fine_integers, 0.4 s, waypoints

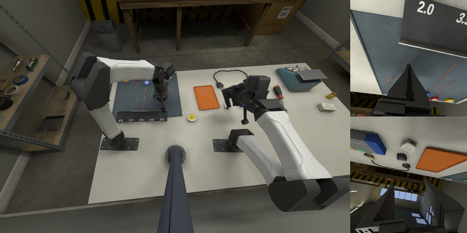R 288 -305 113, 80 4 -60, -30 90 -33, 75. L 308 84 32, 23 0 -97, -4 100 -1, 2. Camera -96 1 624, 46 1 -89, 2 -100 0
28763,-30489,11268,-5300,21594,-2049,7500,30833,8429,3242,-615,29132,-144,200

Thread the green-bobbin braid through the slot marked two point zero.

28763,-30484,11267,-5299,21593,-2048,7500,31473,8475,1944,-734,30811,-76,200
